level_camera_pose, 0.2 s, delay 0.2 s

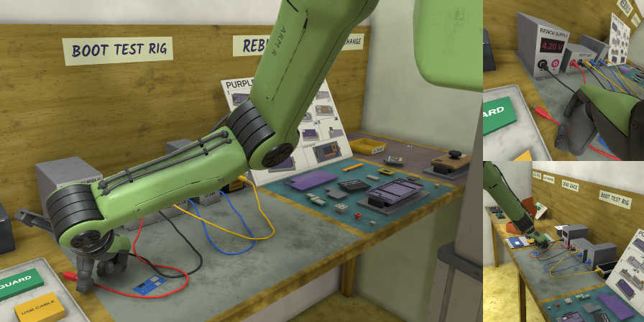R -255 427 603, -25 97 5, 25 2 97, 9, tips 17 30 107, 18 64 108, 6 43 75, -10 40 67. Base. Camera 426, 0 32 95, 100 0 0
R436607401475597505525502597009t500500500i500500500m500500500r500500500 B500500500

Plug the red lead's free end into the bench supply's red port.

R435607401475597503520502598009i499500500
